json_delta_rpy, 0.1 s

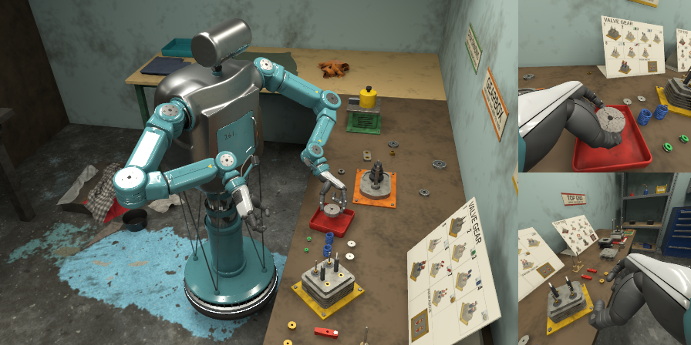R 507 -276 216, 61 35 -71, 48 -88 -1, 26, tips 16 18 106, 16 75 107, 7 43 74. L 530 54 60, 29 -66 -70, -91 -40 0, 35, tips 15 -12 124, 15 -79 125, 7 -45 63. Base. Camera 1137 -1008 1086, -54 61 -58, 77 64 -5

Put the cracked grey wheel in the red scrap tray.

{"left": {"position": {"x": -0.3, "y": -0.6, "z": -8.8}, "rotation": {"roll": -0.2, "pitch": 0.0, "yaw": -0.2}, "grip": 0.21}}
